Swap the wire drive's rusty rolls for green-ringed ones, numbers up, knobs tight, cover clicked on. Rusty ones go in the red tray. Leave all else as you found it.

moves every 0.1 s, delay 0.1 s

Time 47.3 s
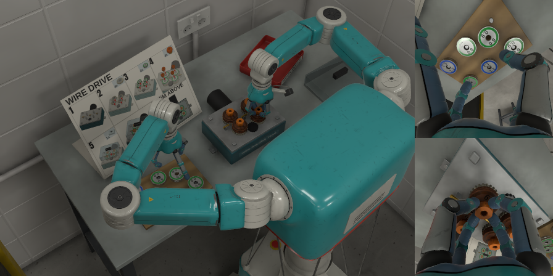C554 R543837523500600500413500450023t500482624i518500623m500518623r482500623e598788570 L473832473500600500581500558060t500537624i593500611m500464623r408500612e450781405

R501498499500539500500t500497500i503500500m500503500r497500500
R501499499500552500500t500496500i504500500m500504500r497500500
R501499499500557500500t500495499i505500500m500505500r495500500
R501499500500559500500i503500500
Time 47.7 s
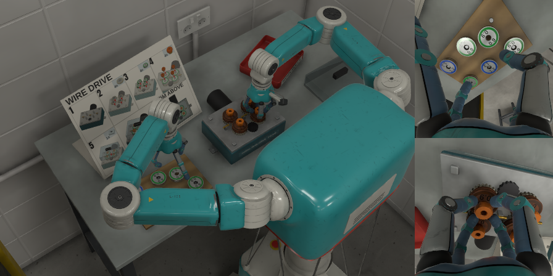C554 R543837523500600500401500516031t500477623i522500623m500522623r478500623e598788570 L473832473500600500581500558060t500537624i593500611m500464623r408500612e450781405

R500499500500560500500t500498500i502500500
R500499500500560500500
R501499499500559500500
R501498499500559500500e501496501
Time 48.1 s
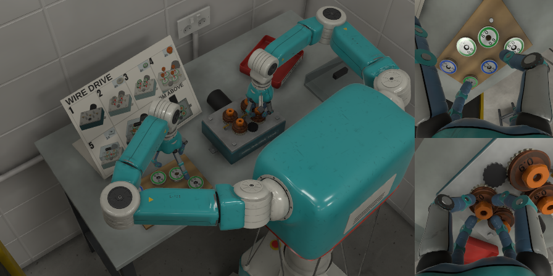C554 R543837523500600500450500586036t500475623i524500623m500524623r476500623e598788570 L473832473500600500581500558060t500537624i593500611m500464623r408500612e450781405

R501498499500559500500
R500499500500560500500
R500499500500559500500
R501499500500559500500
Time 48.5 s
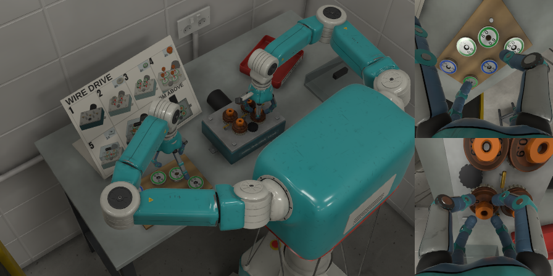C554 R543837523500600500534500594036t500475623i524500623m500524623r475500623e598787570 L473832473500600500581500558060t500537624i593500611m500464623r408500612e450781405

R501498499500559500500
R501498499500559500500
R500499499500559500500
R500499500500559500500
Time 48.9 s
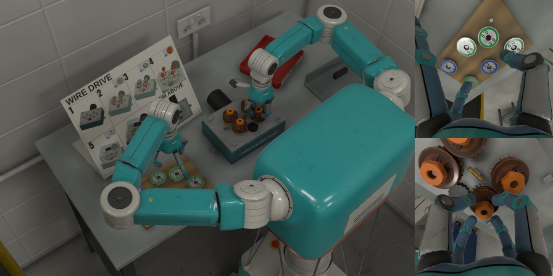C554 R543837523500600500594500534036t500475623i524500623m500524623r475500623e598787570 L473832473500600500581500558060t500537624i593500611m500464623r408500612e450781405

R501499500500559500500
R501498500500559500500
R501499499500559500500
R500499499500559500500
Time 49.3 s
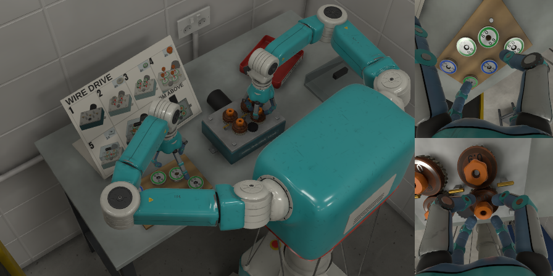C554 R543837523500600499587500451036t500475623i524500623m500524623r475500623e599787570 L473832473500600500581500558060t500537624i593500611m500464623r408500612e450781405

R500499499500560500500
R500498499500559500500
R501498499500559499500
R501499499500555499500
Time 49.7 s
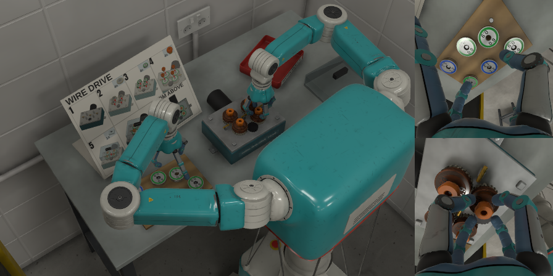C554 R543837523500600500518500402036t500475623i524500623m500524623r475500623e599786570 L473832473500600500581500558060t500537624i593500611m500464623r408500612e450781405

R501499500500535500500
R500499500500513500500
hold
R501499499500500500500
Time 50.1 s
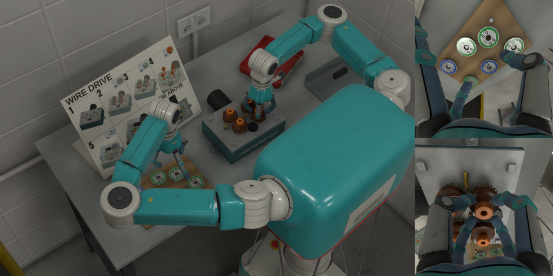C554 R543837523500600500487500401036t500475623i524500623m500524623r475500623e598786570 L473832473500600500581500558060t500537624i593500611m500464623r408500612e450781405

hold
Rt500505500i497500500m500496500r504500500
R500498499500499500500i496500500m500495500
R500499499500496500500t500506500m500495500r504500500
R501499499500488500500t500506500i496500500m500495500r505500500
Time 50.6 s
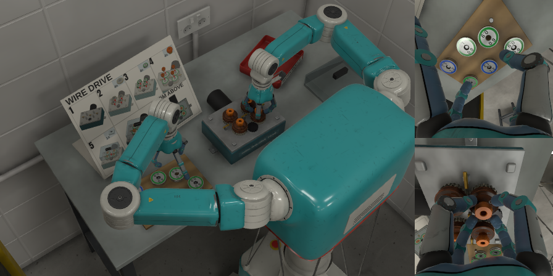C554 R543837523500600500488500401028t500480623i522500623m500521623r478500623e598786570 L473832473500600500581500558060t500537624i593500611m500464623r408500612e450781405

R501499500500477500500t500506500i496500500m500495500
R501498499500461500500t500500499i496500500m500495500r505500500
R500499499500449500500i496500500m500500499r499500500
R500499499500443501500t500508497i494500498m500492497r507500497
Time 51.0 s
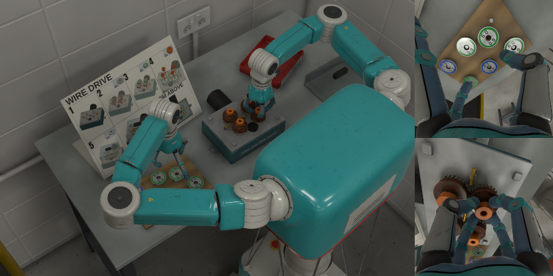C554 R543837523500600500531500405024t500481624i519500623m500518624r481500624e598787570 L473832473500600500581500558060t500537624i593500611m500464623r408500612e450781405

R501499499500441501500t500517493i484500492m500482491r518500491
R501499499500441500500t500518491i480500488m500478488r521500488
R501498499500441500500t500517491i481500489r520500489
R501498499500440500500t500519490i479500487m500477486r522500487
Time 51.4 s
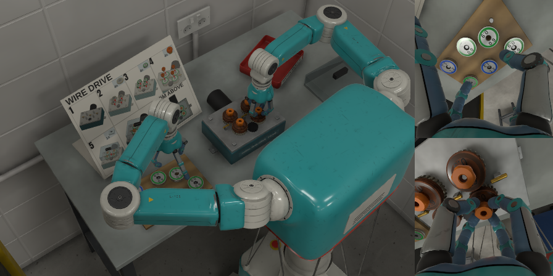C554 R543837523500600500592499462021t500483623i517500622m500517623r483500623e599787570 L473832473500600500581500558060t500537624i593500611m500464623r408500612e450781405

R501498499500440500500t500520489i476500486m500474485r524500486
R501498499500441500500t500522487i474500483m500472482r526500483
R501498499500441501500
R501498499500441501500
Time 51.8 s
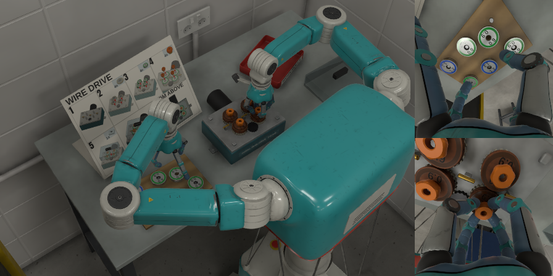C554 R543837523501600500588500547020t500483623i517500622m500517623r483500622e598788570 L473832473500600500581500558060t500537624i593500611m500464623r408500612e450781405

R501498499500441500500
R501498499500440500500
R501498499500441500500
R501498499500441500500
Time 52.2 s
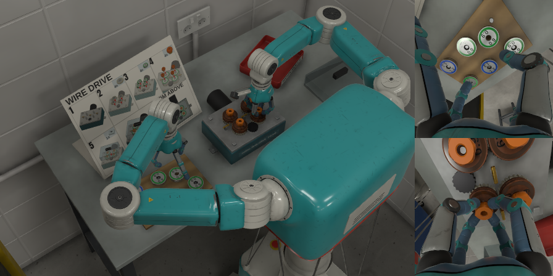C554 R543837523500600500521500598020t500484623i517500622m500517623r483500622e598788570 L473832473500600500581500558060t500537624i593500611m500464623r408500612e450781405

R501498499500441500500
R501498499500440501500
R501498499500441501500
R501498499500441500500
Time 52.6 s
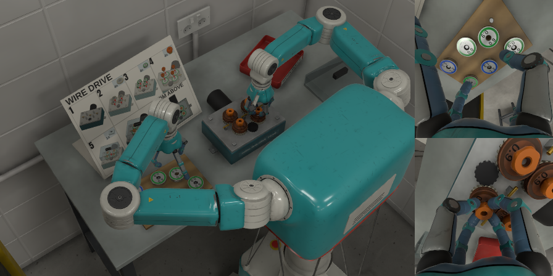C554 R543837523500600500439500579020t500484623i517500622m500517623r483500622e598788570 L473832473500600500581500558060t500537624i593500611m500464623r408500612e450781405

R500499500501441500500
R500499500500441500500
R501499499500441500500
R501498499500441500500
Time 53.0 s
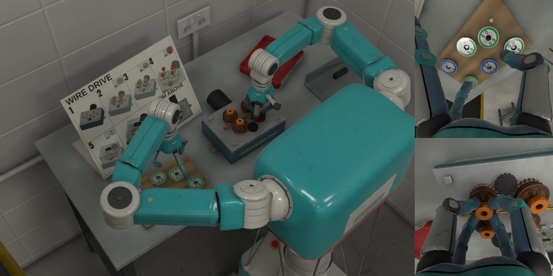C554 R543837523500600500400500504020t500484623i517500622m500517623r483500622e598788570 L473832473500600500581500558060t500537624i593500611m500464623r408500612e450781405

R501498499500445500500
R500497499500464500500
R500496499
R501496499
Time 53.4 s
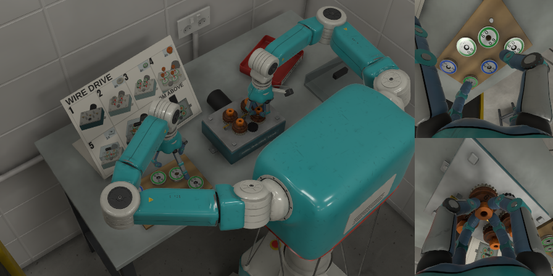C554 R543837523500600500417500444020t500484623i517500622m500517623r483500622e598788570 L473832473500600500581500558060t500537624i593500611m500464623r408500612e450781405

Rt500521488i474499483r526499484
hold
hold
R501485500500512500500
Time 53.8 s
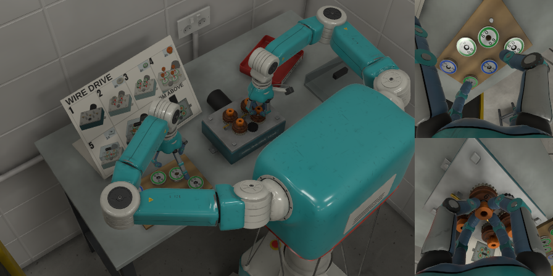C554 R543836523500600500417500444020t500484623i517500622m500517623r483500622e598788570 L473832473500600500581500558060t500537624i593500611m500464623r408500612e450781405

R504472503500527500500e503480501
R515473516500541500500
R528484529500550500500
R536492538500555500500
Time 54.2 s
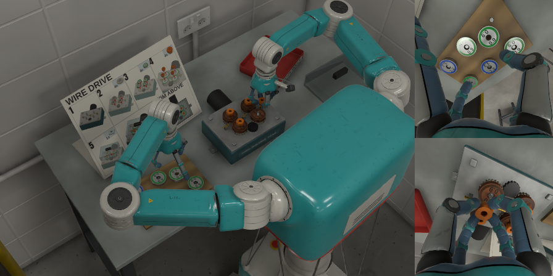C554 R549827530500600500400500495020t500484623i517500622m500517623r483500622e607781573 L473832473500600500581500558060t500537624i593500611m500464623r408500612e450781405

R538497540500556500500i474499483r526499484
R537501539500557500500i474499483r526499484
R537505539500557500500i474499483r525499484
R535514537500556499500i474499483r525499484
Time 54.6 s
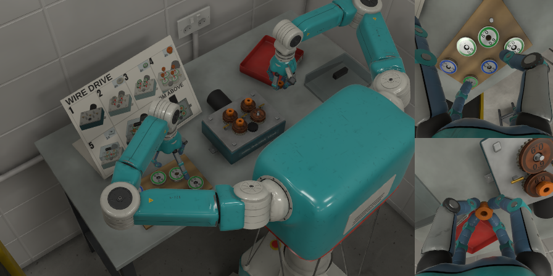C554 R565828547500600500430500571020t500484623i517500622m500517623r483500622e631780578 L473832473500600500581500558060t500537624i593500611m500464623r408500612e450781405

R531523534500556499500i474499483r525499484e544502499
R526535528500556500500i474499483r525499484
R519543521500555500500i474499483r525499484
R512550513500556500500i474499483r525499484
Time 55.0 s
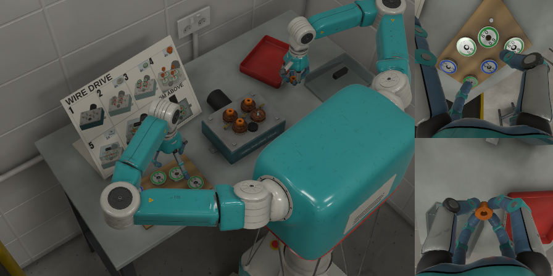C554 R576842559500600500505500600020t500484623i517500622m500517623r483500622e646784577 L473832473500600500581500558060t500537624i593500611m500464623r408500612e450781405

R507550507501556500500i474499483r525499484
R504542502501554500500i474499483r525498485
R502530501500549500500i474499483r525498485
R500517500500531500500i474498483r525498485
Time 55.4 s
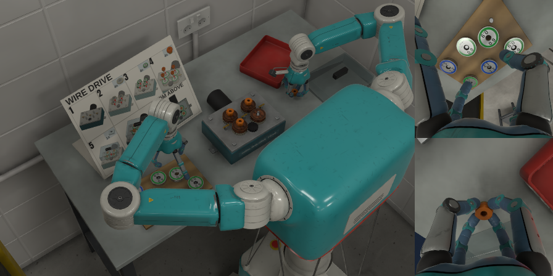C554 R578861561501600500574500567020t500484623i517500622m500517623r483500622e648794577 L473832473500600500581500558060t500537624i593500611m500464623r408500612e450781405

R500508499i474498483r525498485
Ri474498483r525498485
Ri474498483r525498484
Ri474498483r525498484
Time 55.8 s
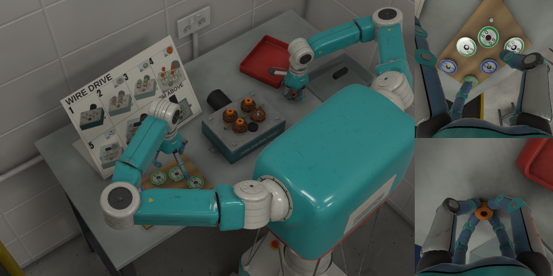C554 R578863561501600500580500560020t500484623i517500622m500517623r483500622e647795577 L473832473500600500581500558060t500537624i593500611m500464623r408500612e450781405

Ri474498483r525498484
Rt500516492i480499488m500478488r520499489
Rt500506498i492499497m500492497r507499497
Rt500499500i501500500m500501500r499500500
Rt500498500i502500500m500502500r498500500
Rt500497500i503500500m500503500r497500500
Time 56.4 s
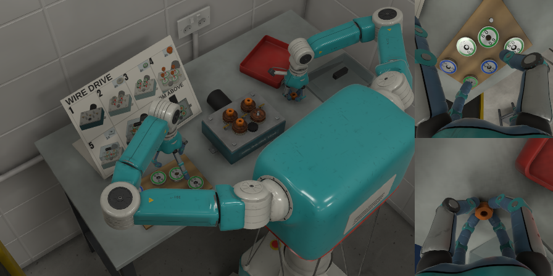C554 R578863561501600500580499560024t500481624i519500623m500519623r481500623e648795577 L473832473500600500581500558060t500537624i593500611m500464623r408500612e450781405

Rt500496500i503500500m500503500r496500500
Rt500494499i506500500m500506499r494500500
Ri504500500m500505499r496500500
Rm500503500
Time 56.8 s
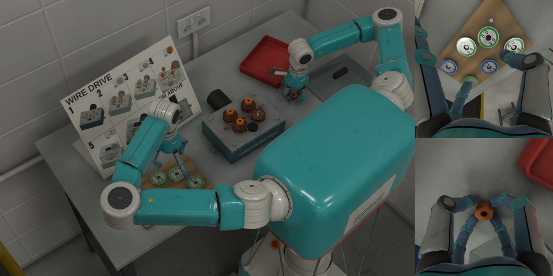C554 R578863561501600500580499560035t500476623i524500623m500524623r476500623e647795577 L473832473500600500581500558060t500537624i593500611m500464623r408500612e450781405

Rt500499500
hold
R500497500i501500500
R500494500500501501500
R501483500500503501500
R500471499500507500500
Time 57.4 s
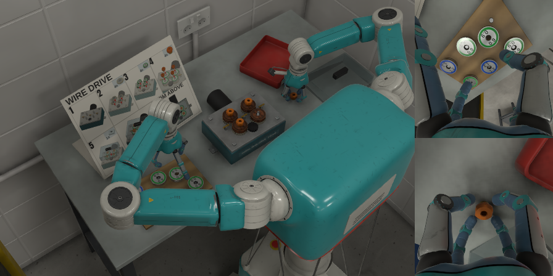C554 R578862561500600500581500559037t500475623i525500623m500525623r475500623e648794577 L473832473500600500581500558060t500537624i593500611m500464623r408500612e450781405

R498459497500523500500
R495451495500541500500e496476501
R488450491500549500500e487476502
R481454486499550500500
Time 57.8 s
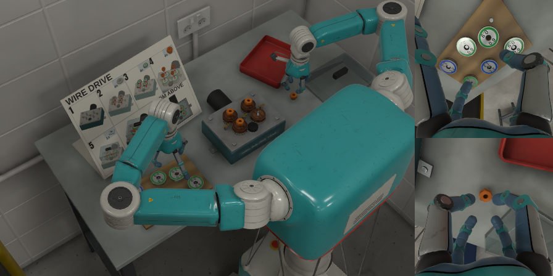C554 R576844560500600500598500520037t500475623i525500623m500525623r475500623e646785577 L473832473500600500581500558060t500537624i593500611m500464623r408500612e450781405

R472463481499551500500
R466471477500551500500
R461482473500550499500
R457490471499551500500
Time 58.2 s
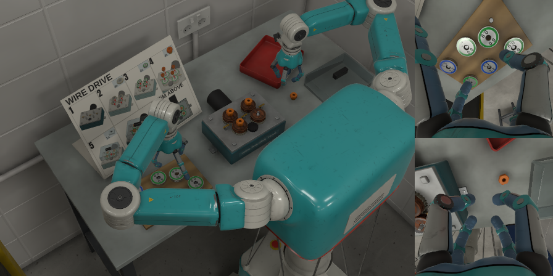C554 R563829552500600500586500448037t500475623i525500623m500525623r475500623e628780578 L473832473500600500581500558060t500537624i593500611m500464623r408500612e450781405

R457496471499551500500
R457498471500552500500
R458502471500551500500
R461506473500551500500
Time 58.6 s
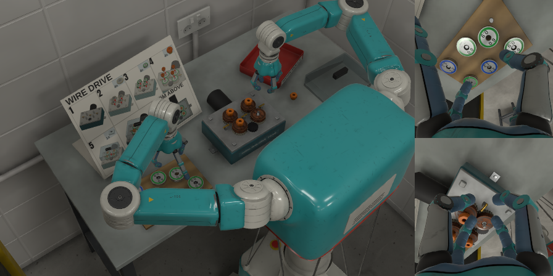C554 R544828539500600500527500404037t500475623i525500623m500525623r475500623e606780573 L473832473500600500581500558060t500537624i593500611m500464623r408500612e450781405

R475514483500551500500
R489520493500549501500
R498518498500542501500e499505500
R501511499500531500500
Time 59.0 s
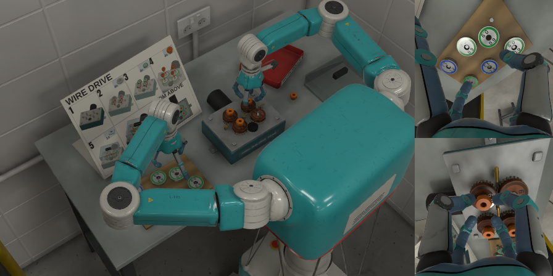C554 R535835534500600500457500410037t500475623i525500623m500525623r475500623e598782570 L473832473500600500581500558060t500537624i593500611m500464623r408500612e450781405

R501504499500517500500
R501501499500506500500
hold
hold
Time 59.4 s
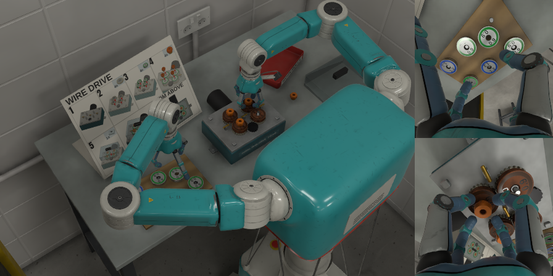C554 R535838533500600500438500422037t500475623i525500623m500525623r475500623e598782570 L473832473500600500581500558060t500537624i593500611m500464623r408500612e450781405

R500499499500499500500t500504500i497500500m500496500r503500500
R500500500500496500500t500505500i496500500m500495500r504500500
R501500500500488500500t500505500m500495500
R501499499500477500500t500505500i496500500m500495500r504500500
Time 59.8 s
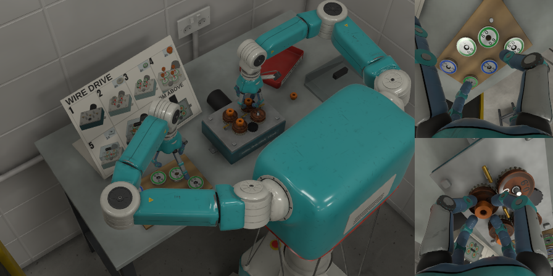C554 R535838533500600500445500417028t500479623i522500623m500521623r478500623e598782570 L473832473500600500581500558060t500537624i593500611m500464623r408500612e450781405

R500498499500462501500t500505500i496500500m500495500r504500500
R500498499500449501500t500499500i496500500m500495500r504500500
R500499499500443500500t500499499i496500500m500495499r504500500
R500499499501441500500i501500500m500500499r504500500
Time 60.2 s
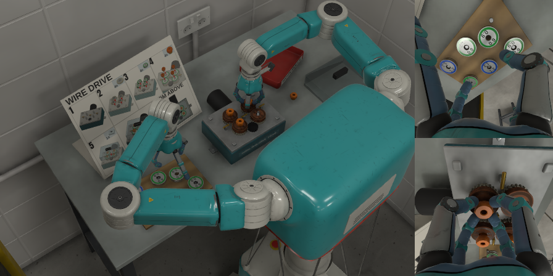C554 R535838533500600499510499400025t500479623i520500623m500517624r482500623e598783570 L473832473500600500581500558060t500537624i593500611m500464623r408500612e450781405

R501499500501442500500t500507498i494500497m500494497r505500498
R501499501500442500500t500514494i482500491m500482491r515500491
R501499500500442500500t500519491i474500485m500474484r523500485
R501498500500441501500t500514493i480500489m500478488r518500489
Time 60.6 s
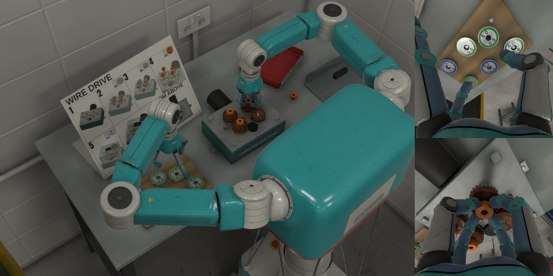C554 R535838533501600499575499434021t500482622i519500623m500517623r484500622e598784570 L473832473500600500581500558060t500537624i593500611m500464623r408500612e450781405

R500498500500442501500i480500490r518500490
R500498500500442500500
R500498500500442500500t500515492i478500488m500476486r520500488
R499498500500442501500t500517491i476500486m500473484r523500486
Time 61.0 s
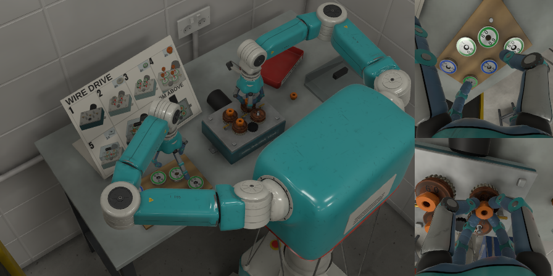C554 R535838533501600500597499524020t500483622i518500622m500517623r484500622e598785570 L473832473500600500581500558060t500537624i593500611m500464623r408500612e450781405

R499498500500441501500t500519489i473500483m500471481r525500483
R499498500500441501500i473501484
R499498499500442501500i474501484r525501484
R499498499500442501500i474501484
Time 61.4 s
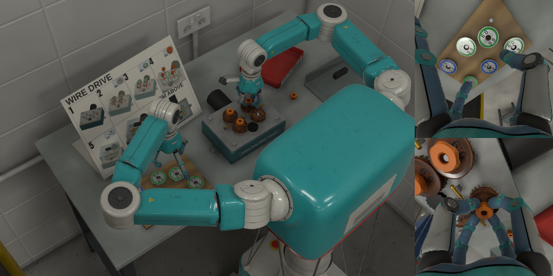C554 R536838534500600500545500589020t500483622i518500622m500516623r484500622e598785570 L473832473500600500581500558060t500537624i593500611m500464623r408500612e450781405

R499498499500441500500
R498498499500441500500
R499498498500441500500
R499498498500442501500
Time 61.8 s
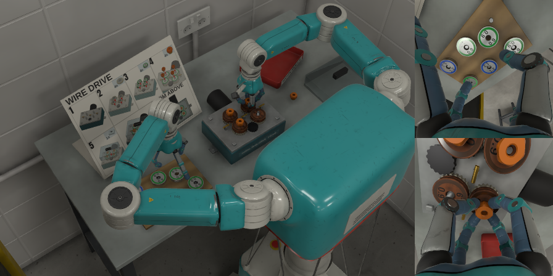C554 R536838534501600500462500592020t500483622i518500622m500516623r484500622e598786570 L473832473500600500581500558060t500537624i593500611m500464623r408500612e450781405

R499498498500442501500
R499498498500441500500i474501484m499471481r525501484
R499498498500442500500i474501484m499471481r525501484e500497500
R499498497500442500500i474501484m499471481r525501484
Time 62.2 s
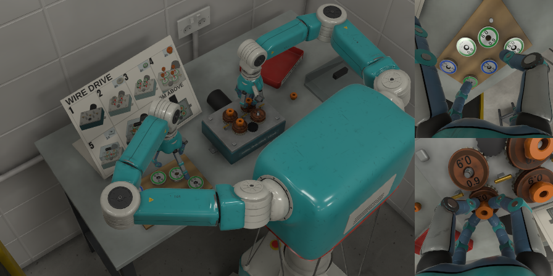C554 R535838534500600501405500531020t500483622i518500622m500516623r484500622e598785570 L473832474500600500581500558060t500537624i593500611m500464623r408500612e450781405

R500498497500442500500i474502485m499471481r525501484
R500498498500445500500i474502485m499471481r525502484
R500498498500465500500i474502485m499471481r525502484
R501498498500487500500i474502484m498471481r525502484
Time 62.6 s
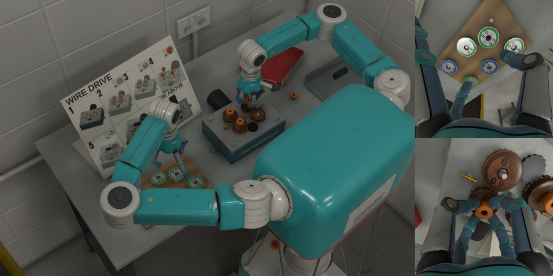C554 R535838534500600500408500461020t500483622i518500622m500516623r485500622e598785570 L473832473500600500581500558060t500537624i593500611m500464623r408500612e450781405

Ri474502484m498471481r525502484
Ri474502484m498471481r525502484
Rt500515492i480502489m499477487r519501489
Rt500505498i493501497m499492497r507501497
R501498498500503500500t500499500i501500500m500501500r499500500
